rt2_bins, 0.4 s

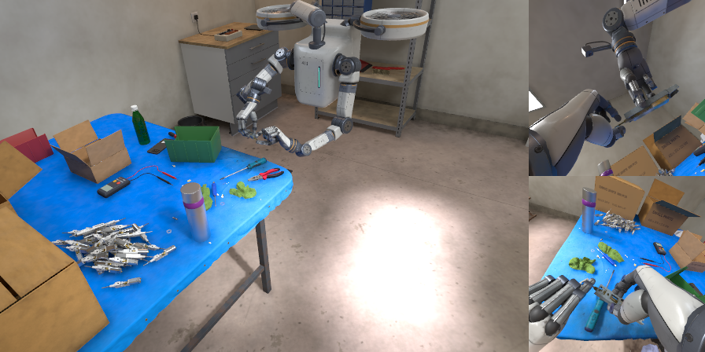R 510 -70 923, 10 28 -95, 94 -34 0, 14, tips 16 33 124, 19 62 125, 6 61 124, -11 41 110, -21 39 53. L 532 -12 922, 82 -57 -4, 7 16 -98, 2, tips 15 -35 124, 16 -59 125, 6 -44 73, -10 -40 65, -22 -39 59. Camera 1585 867 1658, -64 -52 -56, -59 80 -8

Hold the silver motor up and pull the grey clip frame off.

0 128 128 128 128 128 128 254 128 128 128 128 128 128 128 128 128 128 128 128 128 128 128 129 128 128 128 128 128 255 128 125 128 129 132 128 128 128 128 128 128 128 127 128 128
